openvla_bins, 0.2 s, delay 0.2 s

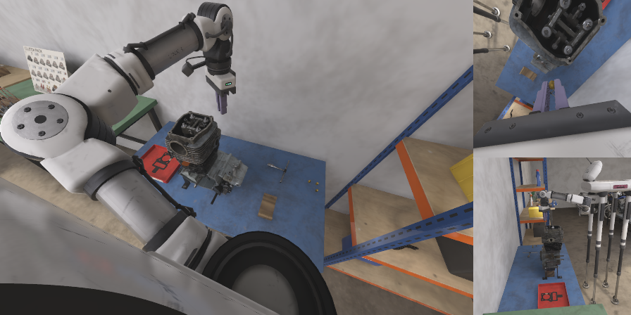R -49 -165 531, 0 64 77, -48 -67 56, 11. Base. Head 21 50. Camera 792, 0 -64 -77

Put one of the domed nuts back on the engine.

120 133 138 128 126 126 0 128 128 128 128 128
